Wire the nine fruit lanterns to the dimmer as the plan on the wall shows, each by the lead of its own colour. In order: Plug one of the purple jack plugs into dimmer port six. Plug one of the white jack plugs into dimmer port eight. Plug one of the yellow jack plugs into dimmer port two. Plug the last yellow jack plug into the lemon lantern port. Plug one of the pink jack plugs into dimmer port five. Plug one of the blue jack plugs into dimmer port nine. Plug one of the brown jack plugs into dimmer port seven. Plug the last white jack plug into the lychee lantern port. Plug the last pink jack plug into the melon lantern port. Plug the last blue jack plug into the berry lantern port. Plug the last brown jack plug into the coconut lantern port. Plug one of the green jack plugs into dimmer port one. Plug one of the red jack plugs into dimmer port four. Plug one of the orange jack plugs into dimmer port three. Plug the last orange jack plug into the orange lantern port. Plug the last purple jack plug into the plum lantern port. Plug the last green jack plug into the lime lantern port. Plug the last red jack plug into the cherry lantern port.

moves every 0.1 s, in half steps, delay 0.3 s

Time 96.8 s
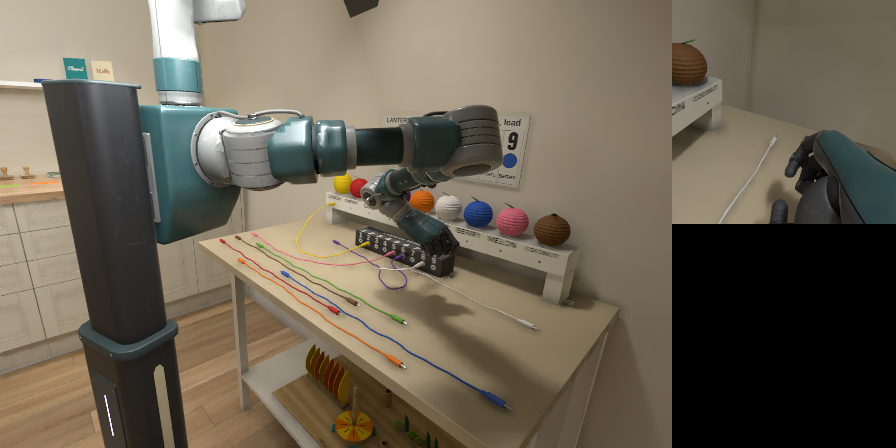C517 R569580451544588517560485421014t517526607i517568608m506543574r490540566l478539560e554508396

B487483500
B493491500
hold
hold
R481500506500492500500 B500500500
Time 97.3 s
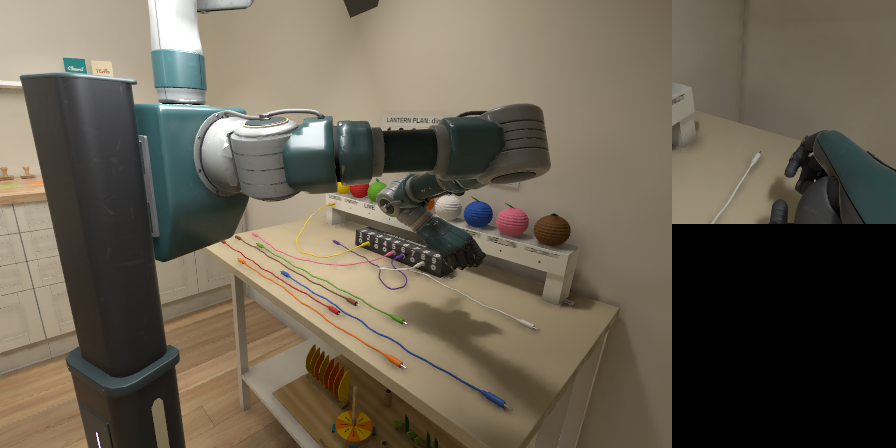C517 R576580435544588517560485421014t517526607i517568608m506543574r490540566l478539560e562508379

R465502510502486501500
R452504512502480501500
R441506519502474501500
R429506525501468503500
R419508528501464503500
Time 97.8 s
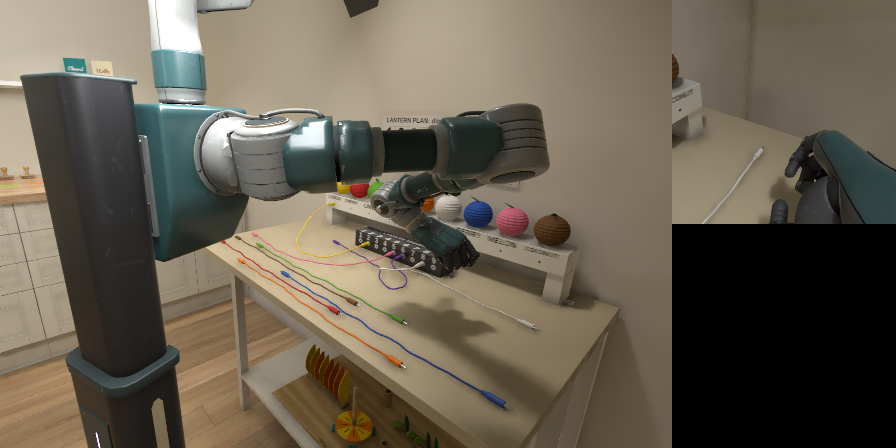C517 R572580437543588520565485426014t517526607i517568608m506543574r490540566l478539560e562508378

R414508531503462503500
R414508531503462503500e496498539
R414508531501462503500
R414508531501462503500
R414508531501462504500
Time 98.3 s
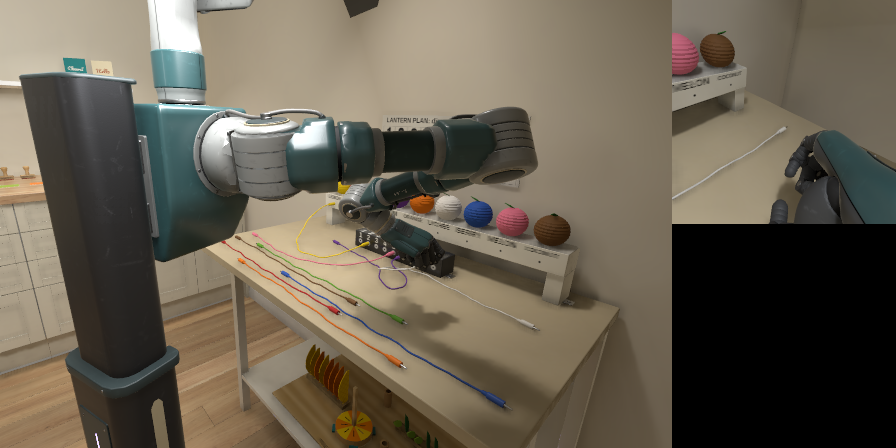C517 R552583445532589533585488449014t517526607i517568608m506543574r490540566l478539560e562509385

R414508533501460504500
R414508533501460504500
R414508531501462504500e480502555
R416508532501462504500
R414508533501462504500
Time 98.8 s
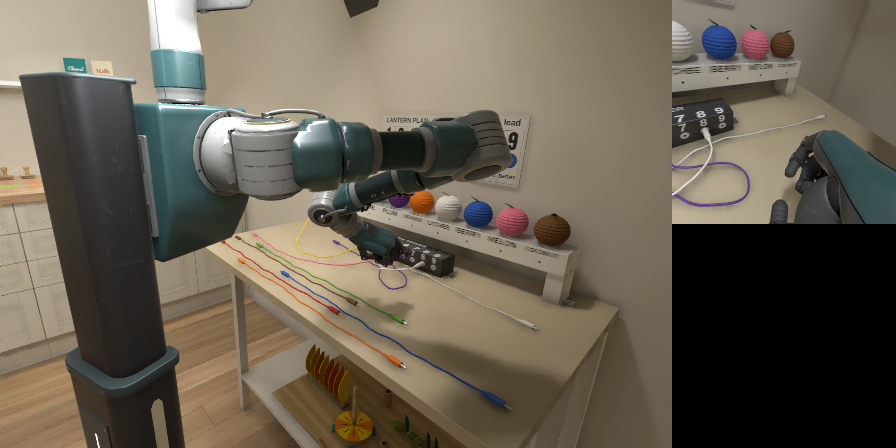C517 R528585454516589543598491482014t517526607i517568608m506543574r490540566l478539560e559510400

R414508531501462504500
R414508531501462504500
R416508532499460502500
R415510533499460502500
R414514533499462504500e467498548
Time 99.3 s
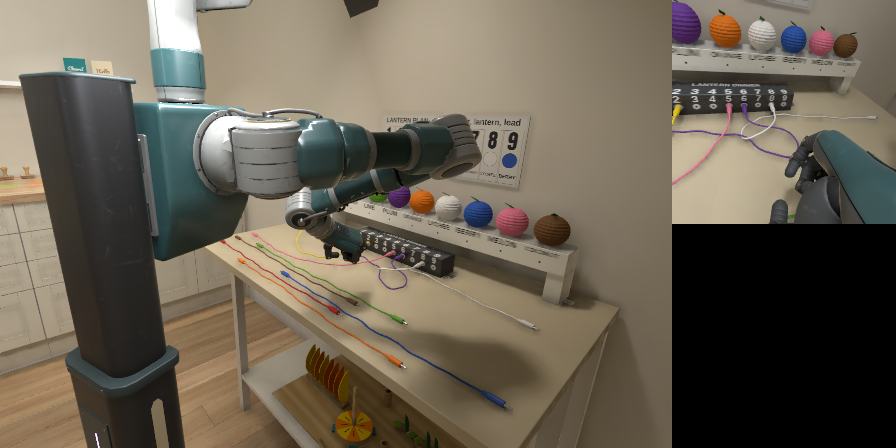C517 R505587463496589545598495517014t517526607i517568608m506543574r490540566l478539560e553511415

R414518533499462504500
R416530532499462504500
R421542531499464504500
R432546526499470504500
R446542518499476502500
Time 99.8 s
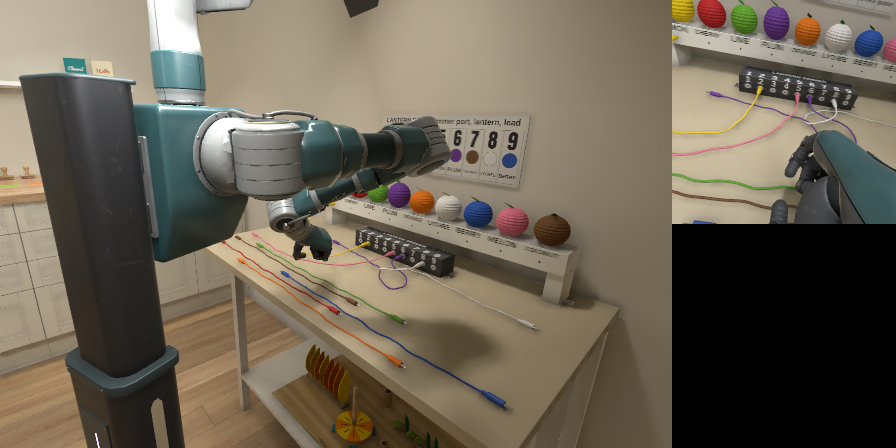C517 R482592471479589540586498551014t517526607i517568608m506543574r490540566l478539560e544512429

R470526509499486502500
hold
R498500499
hold
R497502503t500503500i500497500
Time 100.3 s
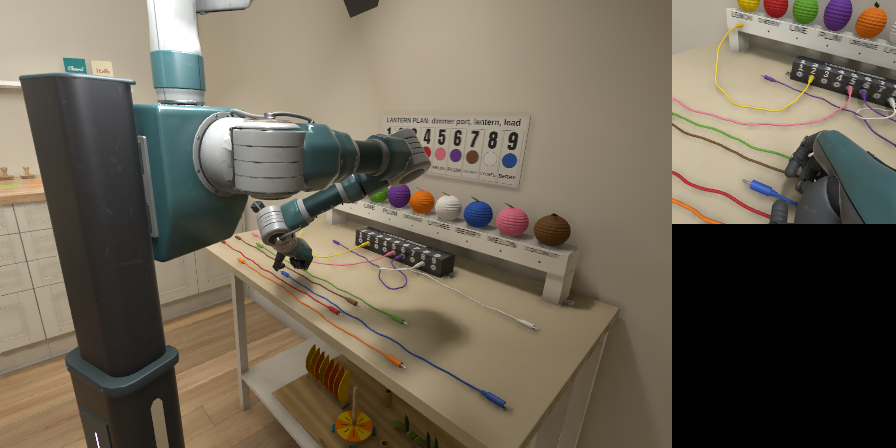C517 R469601476469589533574501568014t517526607i517568608m506543574r490540566l478539560e536519437

R493514516501502498500t500502499i500498499
R487530527501504498500t500505498i500496498m500500498r500501498l501500498
R486540529500504500500t500499500i500499500m500501500r500501500l501500500
R489540522500504500500t500502499i500497499m500500499r500500499l500500499
R494534511t500499501i500500501m500500501r500500501l500500501
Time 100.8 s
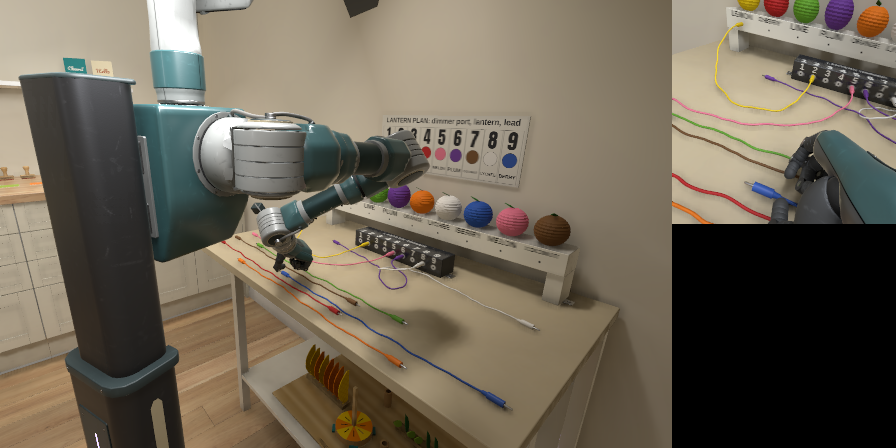C517 R468604479470589534575500567010t517529606i518565607m507543574r490540566l479539559e534521439

R497526503t500501500i500498500
R498514499t501505499i501495499m500500498r500500498l500500498
Rt500500501i500500501m500500501r499500500l500500501
Rt500501501i500499501r500500501l500500501
Rt499503501i500496501
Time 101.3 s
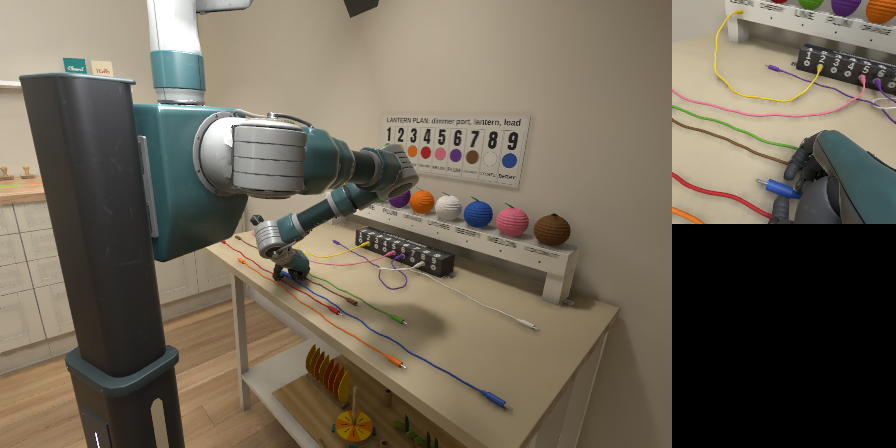C517 R466612483470589534576500565009t517530606i518564607m507543574r490540566l479539559e531527440

hold
Rt500504500i501495500
Rt500504500i501495500
Ri501495500
Rt500501499i500497498m500500499r500500499
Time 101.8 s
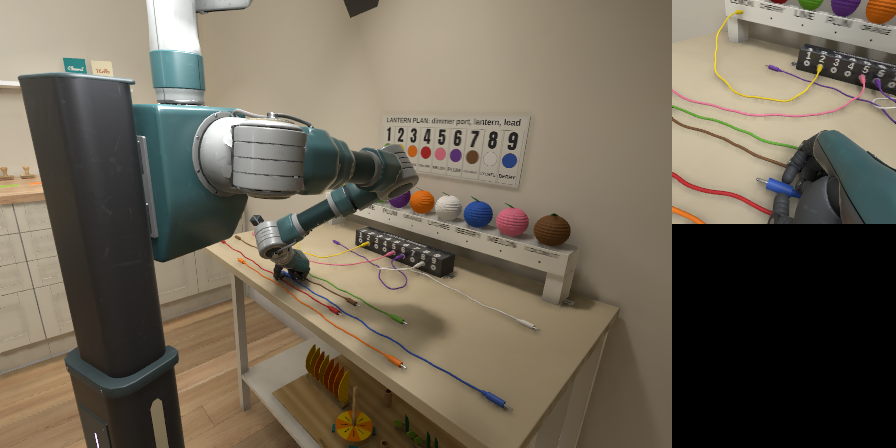C517 R466612483470589534576500565003t518533606i518559608m507543575r490540566l479539560e531527440

Rt500505497i501494496m500500497r500500497l500500498
Rt500509495i501491494l501500497
Rt501510495i502491495m500500497r500500497
Rt501509496m500500497r500500497l501501497
Rm500500497
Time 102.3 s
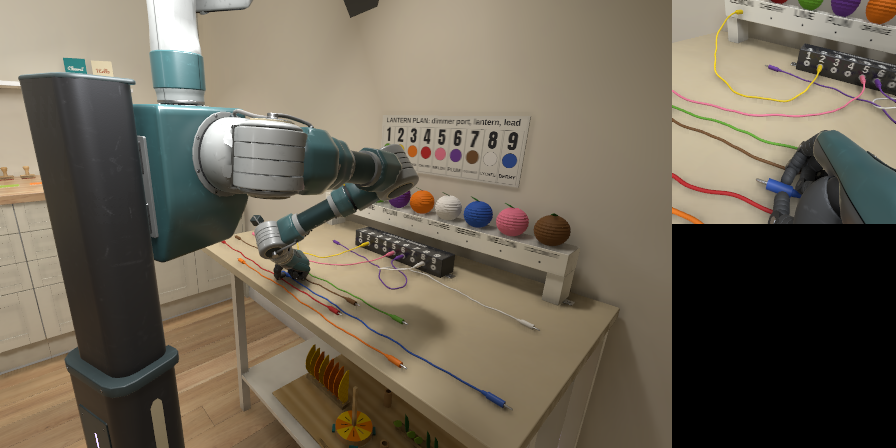C517 R466612483470589534576500565001t518534606i519556607m507543573r490540564l478539559e531527440

Rm500500497r500500497l500500498
Rm500500497r500500497l500500498
hold
R496500499m500500497r499501497l500501498
R496490499
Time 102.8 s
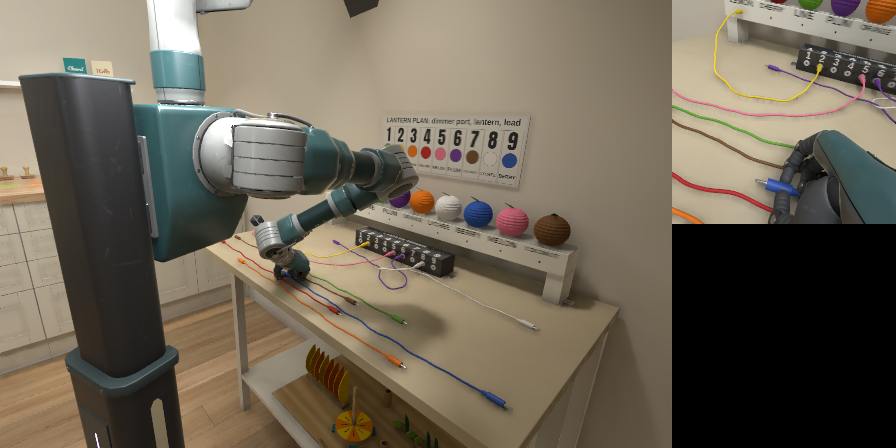C517 R466612483470589534576500565000t518535606i520556607m507543568r491540560l479540555e531527440

R496476499
R498462499t500506497i500493497m500501498r500501499l500501498
R498454499t500504498i499496498e506458502
R498438499m500501499r500502499l500501499e511450497
R498422499e513442494
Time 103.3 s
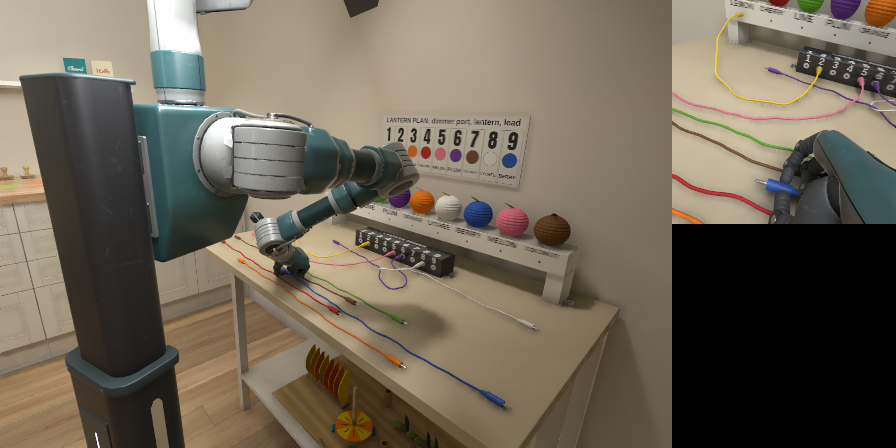C517 R466609483470589534576500565000t518535606i520556607m507543565r490541557l478541552e532526440

R501414498l500500501
R504416499500504500500i501495498
R521430499497514501500t500505498i501494497
R541450497497524503500i501495498l501500500
R558474496496530505500t500504499
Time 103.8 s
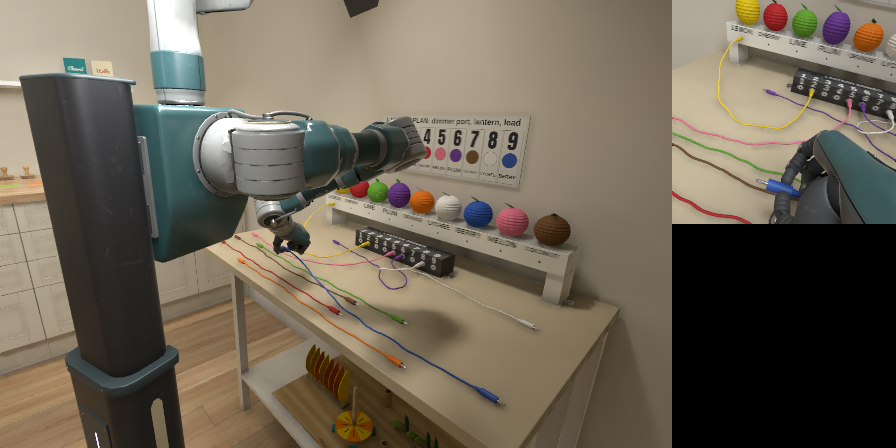C517 R467590483470589534576500565001t518535606i519556608m507545563r490543556l478542551e534513439

R566492496496534505500
R568500497498536506500
R568500497498538506500
R569500495498538506500
R569500495498536506500e526498464
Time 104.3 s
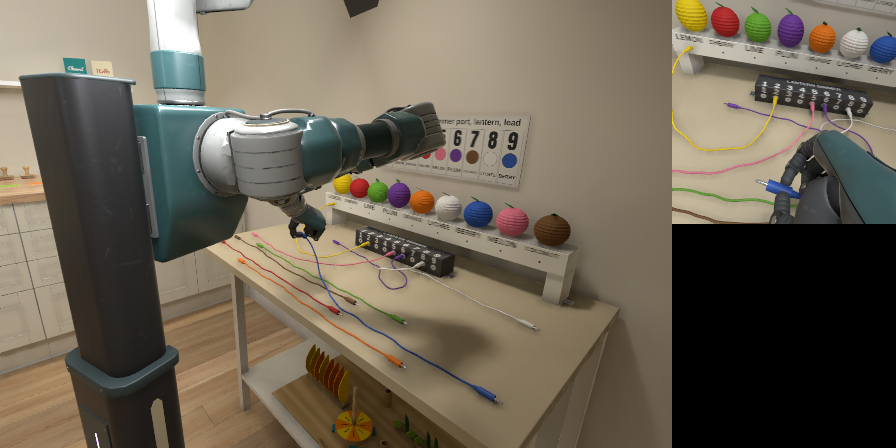C517 R483581482477589539591506541001t517535606i519556608m507545563r490543556l478542551e543506429

R569500495498536506500
R568500497498538506500
R568500497498538506500
R569500495501536504500
R569500495501536504500
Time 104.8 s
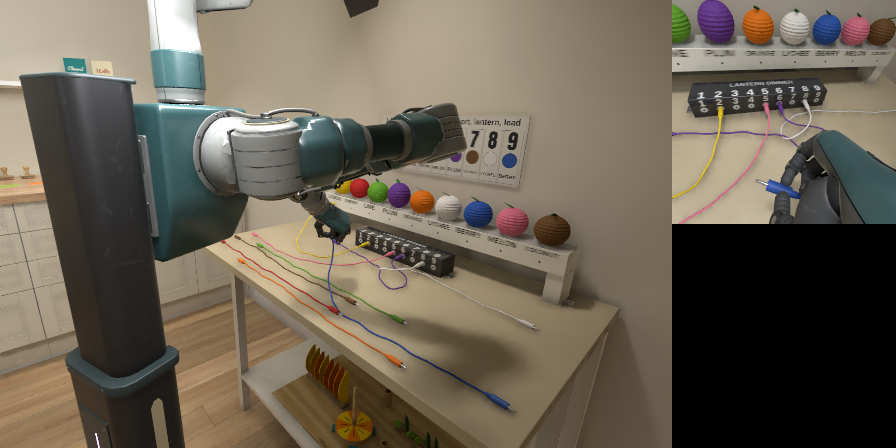C517 R501581481485589544599511511001t517535606i519556608m507545563r490543556l478542551e548506422

R568498497501538504500
R566498496501538504500
R566498496503536505500
R568498497503536505500
R571498496503536505500e510500476
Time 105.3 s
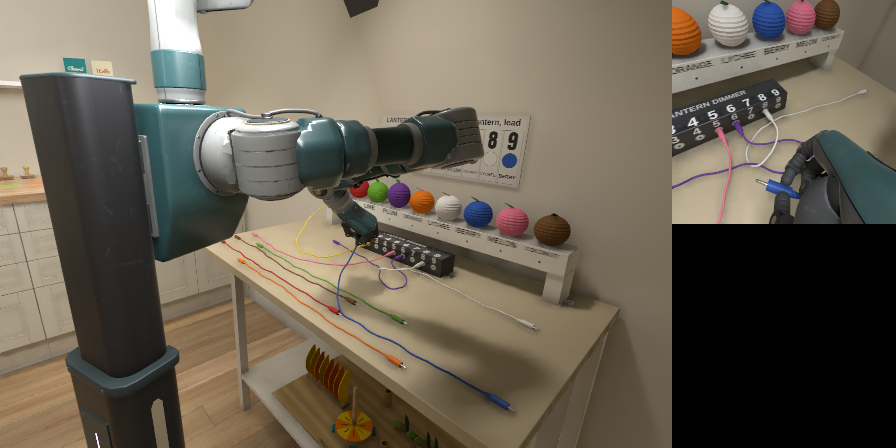C517 R520581481496588547596516477001t517535606i519556608m507545563r490543556l478542551e554507413

R569498495503538505500e509500478
R568500497504538506500e509502478
R570504498504536506500
R570514500503534503500
R565542500503530503500
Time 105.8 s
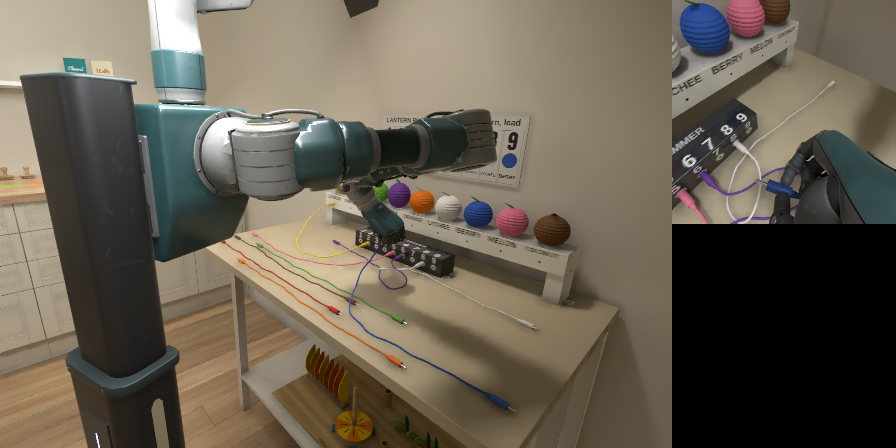C517 R542582480509587549580523444001t517535606i519556608m507545563r490543556l478542551e557508405

R558568504503524503500
R547580505502516501500t500505497
R536580505502510501500t500506497i501494497
R530572504502508501500t500507497i501493496
R524560504503506499500t501508496
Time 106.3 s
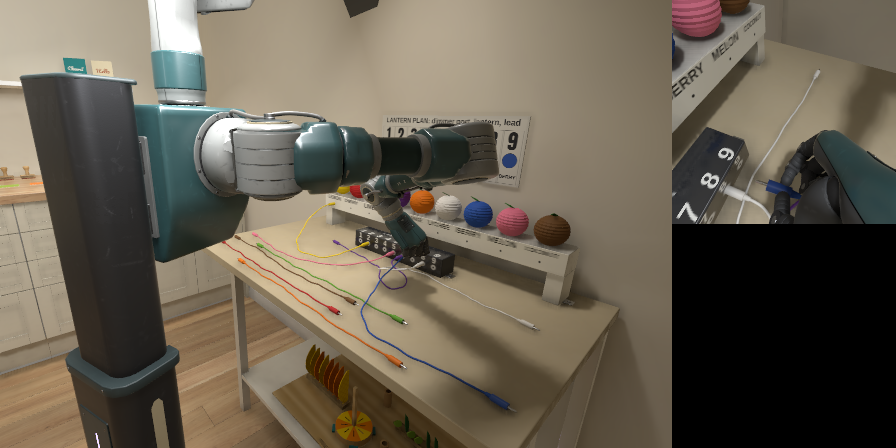C517 R558592481518586547564527428001t517535606i519556608m507545563r490543556l478542551e558513404

R516534503i502491495
R507510504t501509495i502491494
R503498503500500500500t501508496i502492495
R501498503t500505498i501495497m500501499
R499498502t500504498
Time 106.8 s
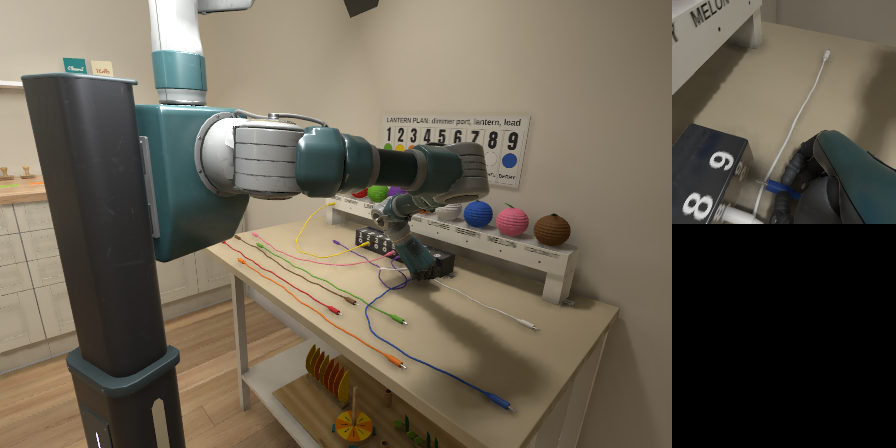C517 R566608482521586547560527425001t517535606i519556608m507545563r490543556l478542551e556522407

Rm500500501
hold
Ri500496497
hold
R502498501
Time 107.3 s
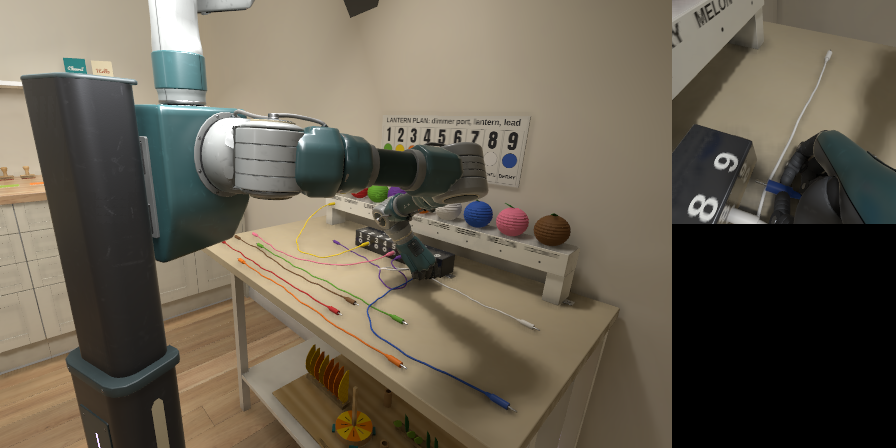C517 R566608482520586547560527425001t517534606i519556608m507545563r490543556l478542551e556522408

R506496500
R506496502
R505496504
R503498505
R503498505
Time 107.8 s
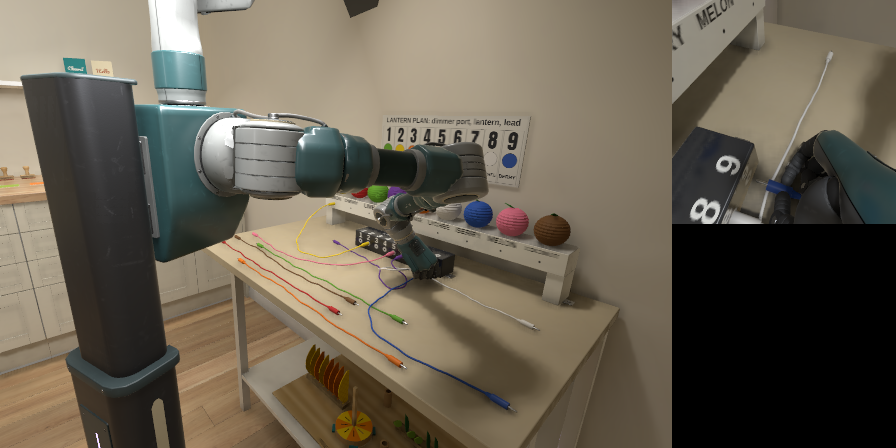C517 R567607483520586547560527425001t517535606i519556608m507545564r490543556l478542551e556522408

R504498506
R506498506
hold
hold
R502498501
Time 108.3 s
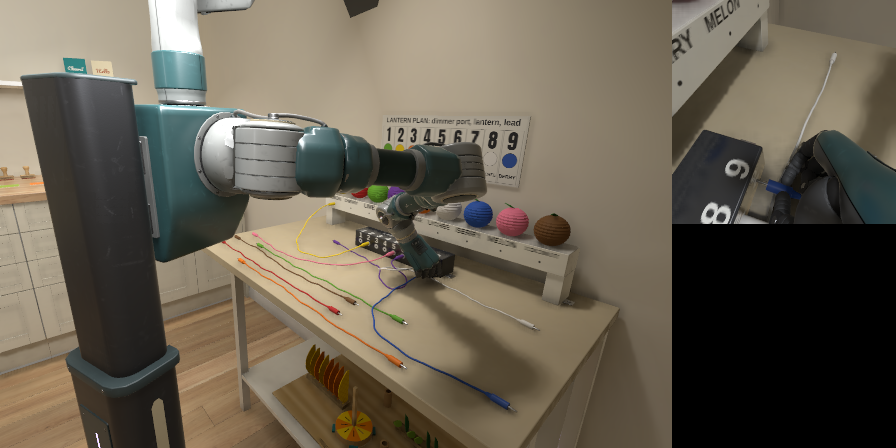C517 R569607484520586547560527425001t517535606i519556608m507545564r490543556l478542551e555522409

R501498503500502500500t500507497i501493496r500499501l500499501
R501498503500504500500t501511495i502489494
R503498503500506500500t502515492i503485491
R505496504500508500500t503517491i504483489r500501499l500500499
R506496506500510500500t503519489i504481487m500500499
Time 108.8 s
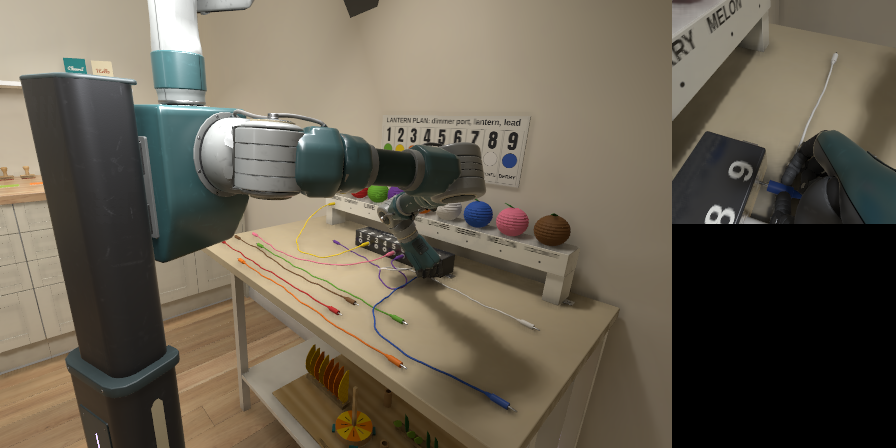C517 R570607485521586547559528424001t516535606i518556608m507545564r490542557l478541552e555523409

R511498512500510500500t504521487i505480485l500501499
R515498513500508500500t504523485i505478482
R522496518501508498500
R523498520t506522486
R517498514
